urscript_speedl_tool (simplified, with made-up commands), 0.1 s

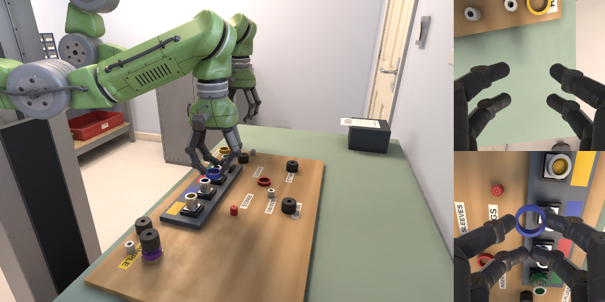R -28 272 540, 1 100 0, -97 1 26, 27, tips 18 -20 147, 18 23 147, -18 7 142, -18 -8 142. L 38 267 884, 0 100 0, -85 0 53, 40, tips 18 28 147, 18 -28 147, -18 -28 146, -18 28 147. Base. Camera 374, -1 40 91, 100 2 0

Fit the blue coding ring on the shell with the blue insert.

right: speedl(in_tool([-0.038, 0.070, -0.006, -0.01, 0.00, 0.30]), a=5)
right: rq_move(230)
right: set_thumb([0.000, 0.000, 0.000])
right: set_index([0.000, 0.000, 0.000])
right: set_middle([0.000, 0.000, 0.000])
right: set_ring([0.000, 0.000, 0.000])
left: speedl(in_tool([0.000, 0.000, 0.000, 0.00, 0.00, 0.00]), a=5)
left: rq_move(175)
left: set_thumb([0.000, 0.000, 0.000])
left: set_index([0.000, 0.000, 0.000])
left: set_middle([0.000, 0.000, 0.000])
left: set_ring([0.000, 0.000, 0.000])
set_base([0.000, 0.000, 0.00])
